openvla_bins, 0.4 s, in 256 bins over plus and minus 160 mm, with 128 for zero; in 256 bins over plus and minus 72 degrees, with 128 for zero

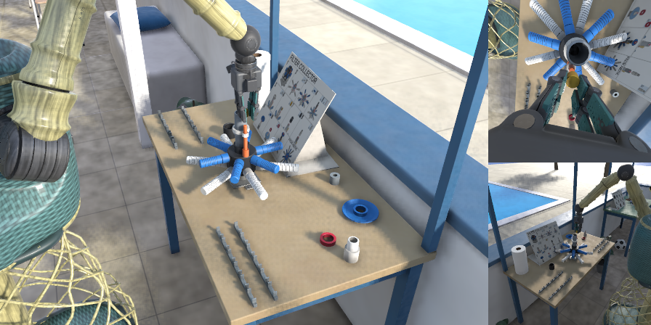R 9 -153 1432, 2 82 57, 93 -22 29, 20. Base. Camera 1775, -2 -82 -57

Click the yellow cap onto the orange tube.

128 130 129 128 128 128 0 128 128 128
